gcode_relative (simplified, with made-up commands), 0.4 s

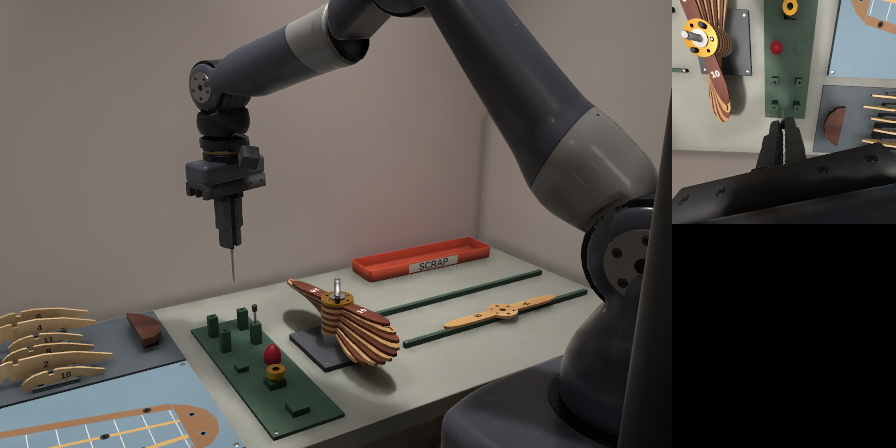R 582 230 169, 0 0 -100, -33 94 0, 6. Base. Camera -277 539 476, 83 -47 -30, -50 -87 0

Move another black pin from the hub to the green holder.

G91 G1 X18.1 Y25.1 Z-43.8 A-0.1 B-0.1 C-15.4 S3.7
